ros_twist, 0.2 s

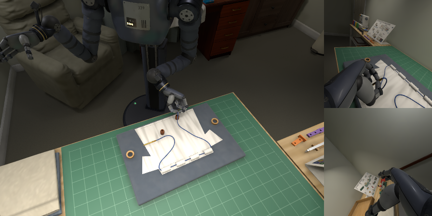R 511 -337 402, 89 41 -19, 43 -89 12, 96, tips 15 -12 123, 21 106 124, 4 106 125, -13 107 122, -28 104 102. L 382 271 97, 75 28 -60, 33 -94 -3, 0, tips 17 -38 106, 19 -53 108, 6 -45 62, -10 -43 56, -22 -42 51. Base. Camera 906 328 817, -59 -16 -79, -26 97 0

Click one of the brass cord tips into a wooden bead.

right_twist: {linear: {x: 0.000, y: 0.000, z: 0.000}, angular: {x: 0.00, y: 0.00, z: 0.00}}
right_gripper: {position: 0.096}
right_thumb: {thumb_x: 0.000, thumb_y: 0.000, thumb_z: 0.000}
right_index: {index_x: 0.000, index_y: 0.000, index_z: 0.000}
right_middle: {middle_x: 0.000, middle_y: 0.000, middle_z: 0.000}
right_ring: {ring_x: 0.000, ring_y: 0.000, ring_z: 0.000}
right_little: {little_x: 0.000, little_y: 0.000, little_z: 0.000}
left_twist: {linear: {x: 0.000, y: 0.000, z: 0.000}, angular: {x: 0.00, y: 0.00, z: 0.00}}
left_gripper: {position: 0.000}
left_thumb: {thumb_x: 0.000, thumb_y: 0.000, thumb_z: 0.000}
left_index: {index_x: 0.000, index_y: 0.000, index_z: 0.000}
left_middle: {middle_x: 0.000, middle_y: 0.000, middle_z: 0.000}
left_ring: {ring_x: 0.000, ring_y: 0.000, ring_z: 0.000}
left_little: {little_x: 0.000, little_y: 0.000, little_z: 0.000}
cmd_vel: {linear: {x: 0.000, y: 0.000}, angular: {z: 0.00}}
